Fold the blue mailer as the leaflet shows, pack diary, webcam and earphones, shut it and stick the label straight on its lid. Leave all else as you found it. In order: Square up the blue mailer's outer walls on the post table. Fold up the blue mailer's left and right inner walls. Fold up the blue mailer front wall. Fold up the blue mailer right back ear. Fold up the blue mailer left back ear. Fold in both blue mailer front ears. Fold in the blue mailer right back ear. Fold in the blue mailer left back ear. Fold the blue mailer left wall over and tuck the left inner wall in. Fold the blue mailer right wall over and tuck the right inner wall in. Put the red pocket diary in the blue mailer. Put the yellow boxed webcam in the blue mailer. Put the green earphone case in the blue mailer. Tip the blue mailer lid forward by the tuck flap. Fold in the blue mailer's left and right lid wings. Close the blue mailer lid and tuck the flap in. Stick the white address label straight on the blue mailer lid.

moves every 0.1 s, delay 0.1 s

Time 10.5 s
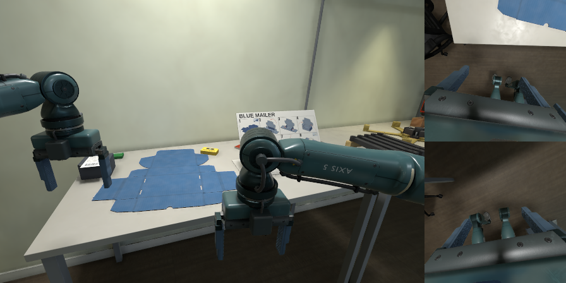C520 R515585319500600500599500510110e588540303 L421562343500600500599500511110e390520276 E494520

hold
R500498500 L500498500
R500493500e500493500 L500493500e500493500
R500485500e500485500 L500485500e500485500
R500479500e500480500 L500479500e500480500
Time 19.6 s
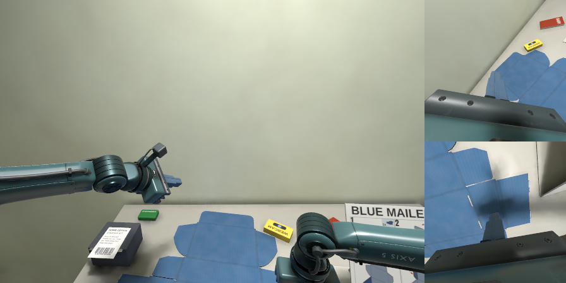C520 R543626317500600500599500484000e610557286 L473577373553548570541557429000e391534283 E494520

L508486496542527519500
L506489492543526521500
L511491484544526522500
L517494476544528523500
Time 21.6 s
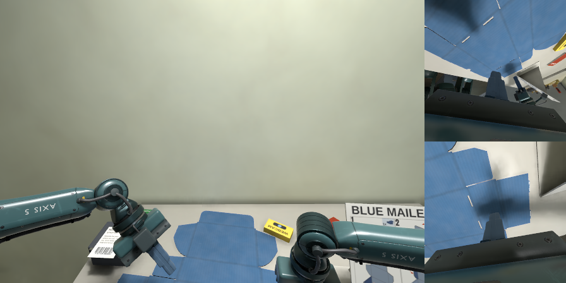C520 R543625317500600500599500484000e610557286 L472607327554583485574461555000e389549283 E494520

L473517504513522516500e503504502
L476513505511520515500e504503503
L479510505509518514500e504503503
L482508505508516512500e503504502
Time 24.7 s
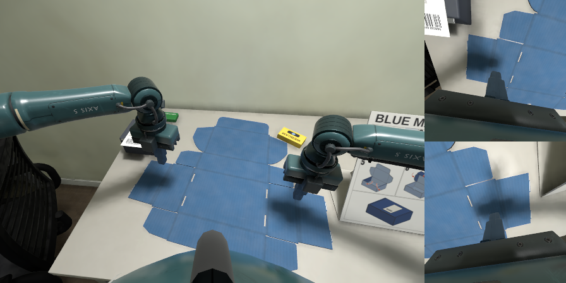C545 R552616314500600500597500474000e616547277 L460609339500600500597500474000e398543297 E500544

R501520494500499500500 L500526495
R501522494 L500529494
R501522494 L500529494
R501519496 L500527496500499499500
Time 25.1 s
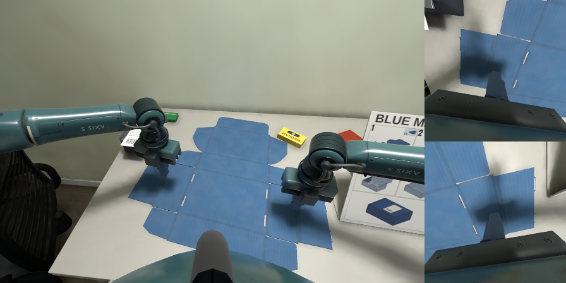C545 R552626312500600500597500475000e616550277 L460621336500600500597500474000e398548297 E500544

R500516498 L500525496
R500512499 L500520497
R500509499 L500514499
R501506500 L500509500
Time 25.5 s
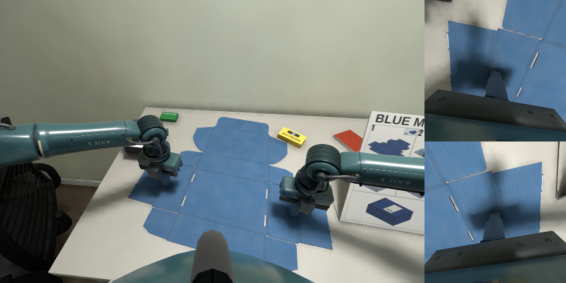C545 R552632311500600500597500475000e615553277 L460631335500600500597500475000e399554296 E500544

R501507500 L500506501
L500507501
hold
hold
R499505501500498500500 L497505495500498500500
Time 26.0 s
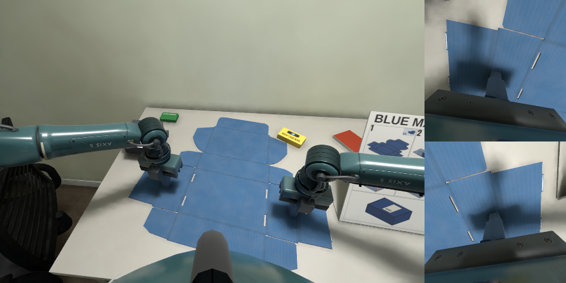C544 R552632311500600500597500475000e615553277 L460632336500600500597500475000e399554297 E500544

R496502504500495500500 L493503490500496500500
R492502507500492500500 L487502481499493501500
R489502510500490500500 L483502475499490500500
R487502511500489500500 L482502471499488500500
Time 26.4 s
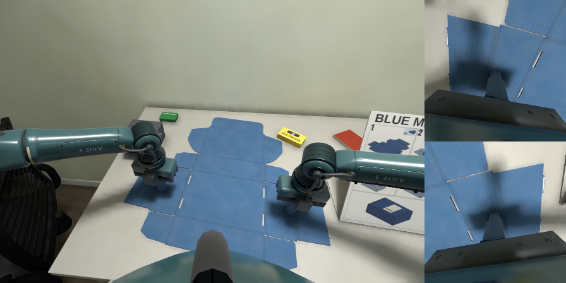C545 R550632313500600500599500484000e614553278 L456632330500600501599500483000e395554294 E500544

R486502512500488500500 L482502469499488500500
R485502512500488500500 L484502470499488500500
R485502511500489500500 L486502474499489500500
R488502508500491500500 L490502480499492500500
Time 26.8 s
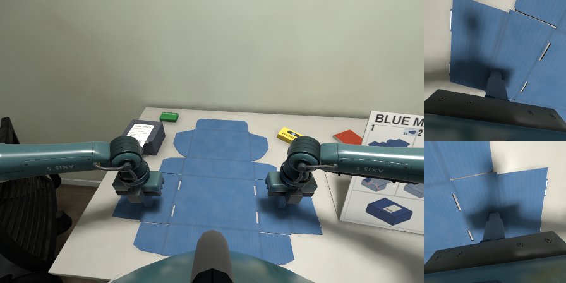C545 R545632317500600500600500499000e609554284 L450632318500600500600500499000e385554286 E500544

R492502505500494500500 L493502487500495500500
L496502493500497500500
R498502501
hold
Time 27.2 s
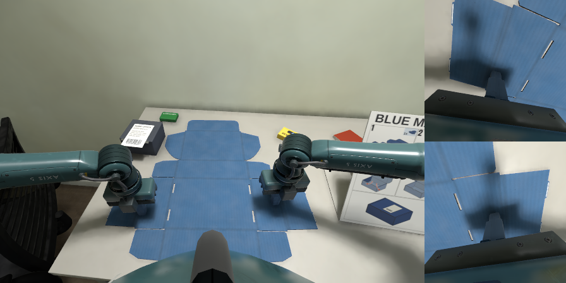C545 R542632319501600500600499508000e606555287 L447632312501600501600499508000e381554281 E500544

R500502500500500501500
L500502500
hold
R500500500500500500540 L500500500
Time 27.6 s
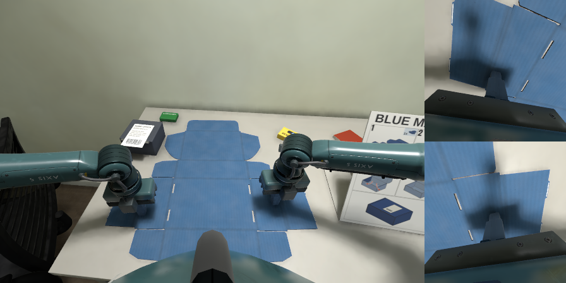C545 R541632319500600500600500509000e606555287 L446632312500600501600499508000e381554281 E500544

R500493500500500500540e500493501 L500489500e499492502
R501484500500500500540 L497476502
R504473500500501500540 L483468507500502500500
R508467500500502501540 L467469512500504500500
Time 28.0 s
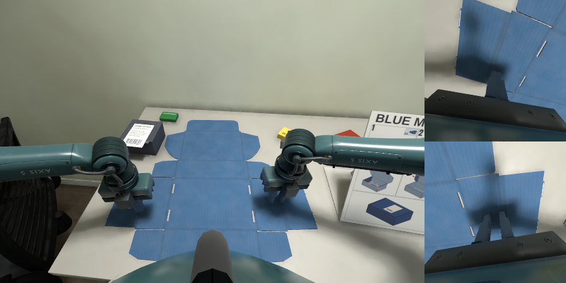C545 R542627319500600500600500509023e606552287 L445625312500600500600500508000e380550281 E500544

R519471500500505502540 L455478516499505500500
R528479500500506503540 L449486519500506500500
R526487500500505503540 L457492516500505501500
R519492500500504502540 L469495512500503501500
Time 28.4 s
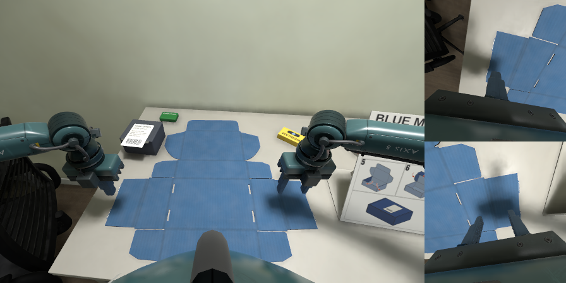C545 R550616319497600500600503502055e614546280 L427616319501600500600499501000e372544270 E500544

R510497501499503501540 L484498507500502500500
R503499500499501500537 L495499502
R500500500500500500500 L500500500
hold
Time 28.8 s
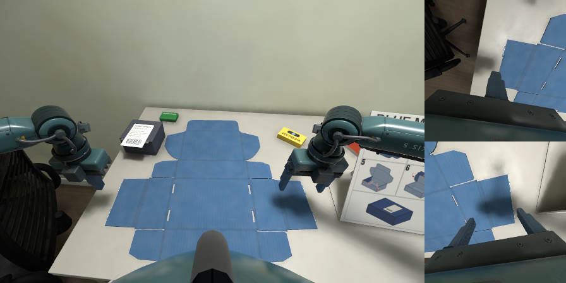C545 R555614319495600500600505498095e617545276 L419615322501600500600499498000e370543266 E500544

hold
R501510500 L500510500
R501521500 L499521500
R502532500500499500500 L497531500500499500500
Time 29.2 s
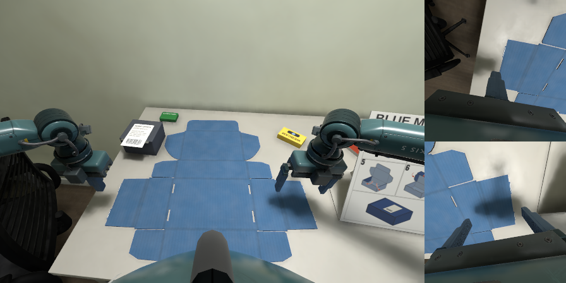C545 R555615320495600500600505498110e617546276 L419616322500600500600500498000e370544267 E500544

R503537500 L497537499
R502531500 L499531499e504506506
R500520500 L500520500e504503506
R500512500 L500511500
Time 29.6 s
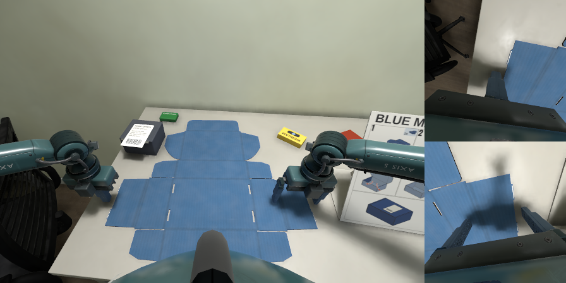C545 R556631319495600500600505499110e616551276 L418632321500600500600500498000e372548269 E500544

R500507500 L500508499
R500506500
hold
hold
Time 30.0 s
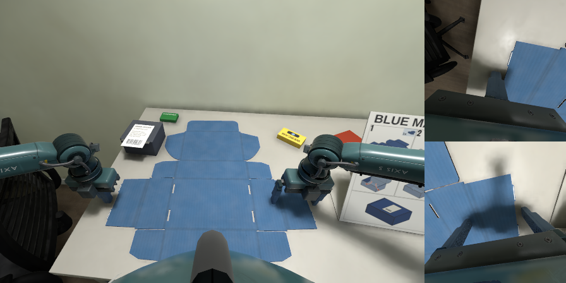C545 R556632320496600500600504499110e615553278 L418633322500600500600500499000e372548270 E500544

R496502500 L503503498
R492499501 L506500497
R488498501 L510500496
R489498500 L510499498
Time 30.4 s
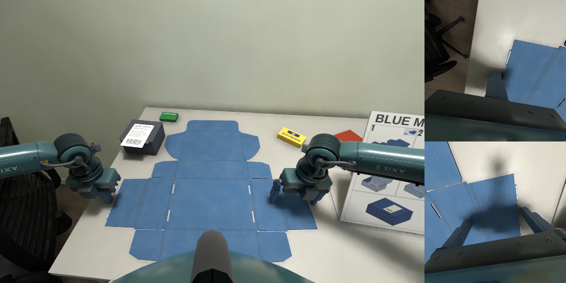C545 R554632320496600500600504499110e614553278 L419633321500600500600500499000e372548269 E500544

R494497500 L507498499
R496495500500499501500 L504495500
R496492500 L504491500500500499500
R495489500 L505489500
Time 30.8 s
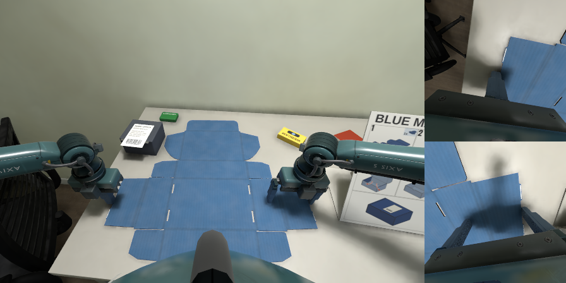C545 R552631320496600500600504499110e614553279 L421631320499600500600501499000e373548270 E500544

R494486500 L506486500
R492483500 L508483500
R488481500 L512481500
R485480500e496491507 L515480500
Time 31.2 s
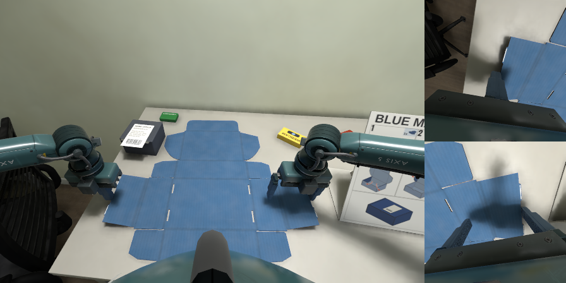C545 R551625320496600500600504499110e614551279 L422626320499600500600501499000e372547270 E500544

R481480500 L519481500
R477482500 L523483500
R472486500 L528486500
R469491501 L531491500
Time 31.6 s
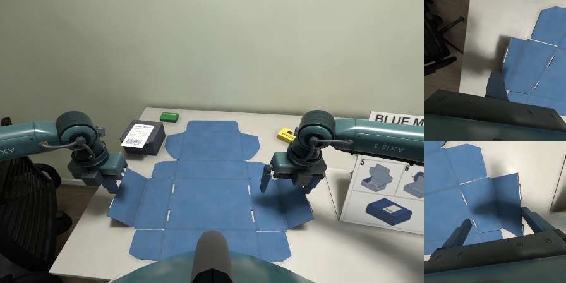C545 R545617320497600500600503499110e611547283 L428618321499600500600501499000e373545273 E500544

R470498501 L529496500500500497500
R471503500500500503500 L527500500500500495500
R472510500500500508500 L527507500500500491500
R474516500500499512500 L528512500500500488500
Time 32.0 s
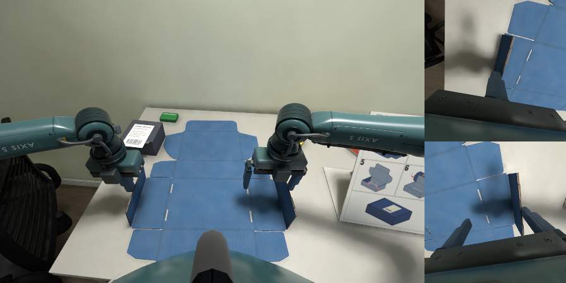C545 R533613320497600500600503499110e603547291 L441615321503600500600497499000e378545279 E500544

R479522500500499515500 L526516500499500487500
R486527500499500515500 L522519501499500488500
R489524500500500513500 L517520501500500491500
R490515500501500508500 L512520499500500494500e505509503
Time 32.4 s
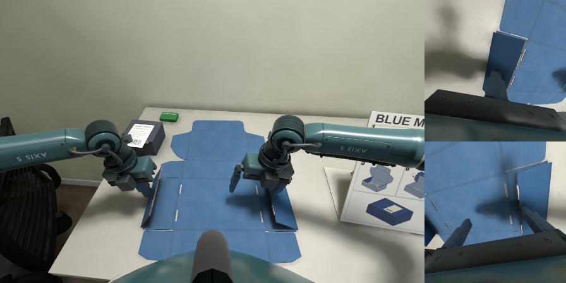C545 R523620320479598499598521499110e602553290 L452623320523597500597477500000e379550279 E500544

R492514500 L507519499e506506505
R495514500 L504517500
R498508500 L501511500
hold
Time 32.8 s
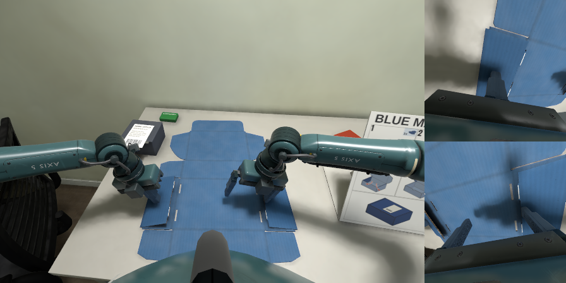C545 R520626320475597500597525499110e602557290 L456630320527596500596473499000e381554281 E500544

hold
R503493500500500500460 L495493500
R508483500500500498460 L490482500500500502500
R521475500500500490460 L481472501500500508500
